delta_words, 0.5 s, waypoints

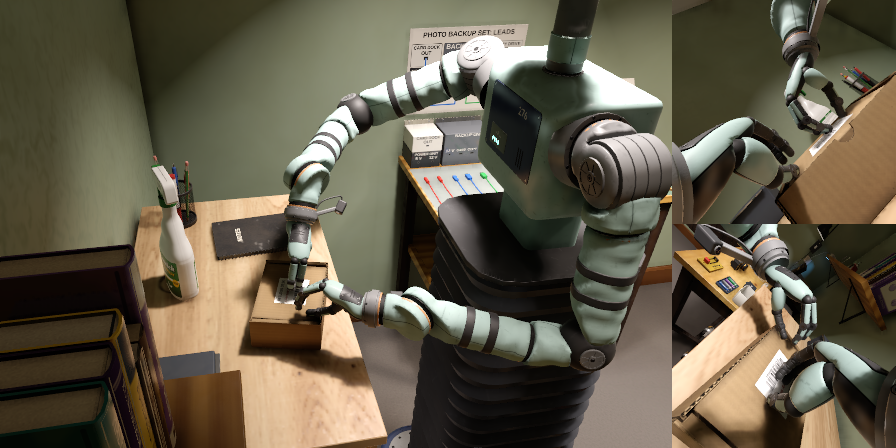R -69 697 876, -14 99 -1, -6 -2 -100, 20, tips 11 24 104, 17 55 104, 4 58 105. L -46 693 788, -75 64 17, 62 77 -15, 11, tips 13 -29 104, 18 -52 106, 3 -52 105. Base. Camera 773, 1 54 84, 100 -1 0

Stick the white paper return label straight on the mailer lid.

R left 3 up 10 near 27 tipaway 0 open 8t503497500i501508501m500501500 L left 1 up 14 near 2 tipaway 0 open 9t500510502i500500500m500500500 B500500500
